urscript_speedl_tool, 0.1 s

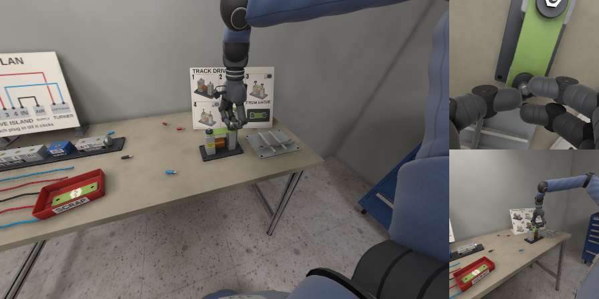R 32 315 523, 0 100 0, -49 0 87, 2, tips 0 -14 159, 15 14 161, -15 6 157. Base. Head -14 40. Camera 432, 0 65 76, 100 0 0

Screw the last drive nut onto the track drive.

speedl(in_tool([0.006, -0.011, 0.000, 0.00, 0.01, 0.40]), a=5)
rq_move(255)
set_thumb([0.000, -0.030, 0.010])
set_index([0.000, 0.042, 0.021])
set_middle([0.000, 0.000, 0.000])
set_base([0.000, 0.000, 0.00])
set_head([0.00, 0.00])
